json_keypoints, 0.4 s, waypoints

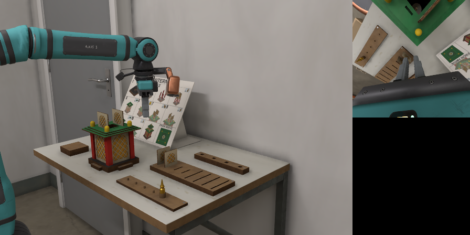R 556 24 196, 0 0 -100, 34 94 0, 15. Camera 22 -1142 502, 48 84 -25, 87 -50 -2
{"arm": {"points": [556.7, 24.1, 315.7, 550.2, 8.0, 195.7, 562.0, 40.7, 195.7]}}

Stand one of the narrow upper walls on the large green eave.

{"arm": {"points": [593.1, -23.4, 257.8, 595.8, -40.6, 137.8, 589.7, -6.4, 137.8]}}
